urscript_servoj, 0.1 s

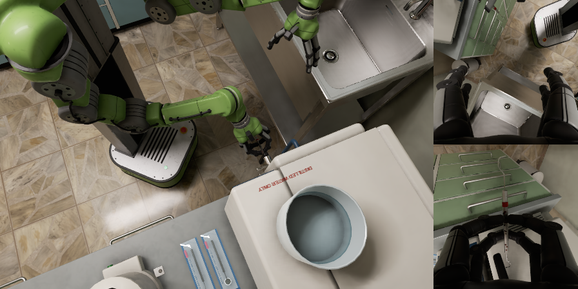R joints -25 -9 45 77 129 96 132, 595 -56 82, 61 -12 -78, 61 70 38, 3, tips 18 -9 130, 18 10 130, -18 6 142, -18 -5 141. L joints 6 17 92 12 118 164 86, 573 202 286, 6 -19 -98, -94 32 -12, 126, tips 18 74 147, 18 -74 147, -18 -74 147, -18 74 147. Torso joints 775. Camera 553 -421 1093, -10 30 -95, 93 38 2
servoj([-0.4447, -0.1601, 0.7783, 1.3361, 2.2511, 1.6702, 2.3046]) # right
rq_move(250) # right
set_thumb([0.018, -0.009, 0.130]) # right
set_index([0.018, 0.010, 0.130]) # right
set_middle([-0.018, 0.006, 0.142]) # right
set_ring([-0.018, -0.005, 0.141]) # right
servoj([0.1064, 0.2987, 1.5971, 0.2166, 2.0646, 2.8634, 1.5061]) # left
rq_move(0) # left
set_thumb([0.018, 0.074, 0.147]) # left
set_index([0.018, -0.074, 0.147]) # left
set_middle([-0.018, -0.074, 0.147]) # left
set_ring([-0.018, 0.074, 0.147]) # left
set_torso([0.775])

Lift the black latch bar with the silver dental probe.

servoj([-0.4318, -0.2063, 0.7891, 1.3783, 2.2560, 1.6714, 2.2906]) # right
rq_move(255) # right
set_thumb([0.018, 0.007, 0.117]) # right
set_index([0.018, -0.016, 0.109]) # right
set_middle([-0.018, -0.010, 0.133]) # right
set_ring([-0.018, 0.011, 0.133]) # right
servoj([0.1059, 0.2963, 1.6011, 0.2155, 2.0634, 2.8643, 1.5057]) # left
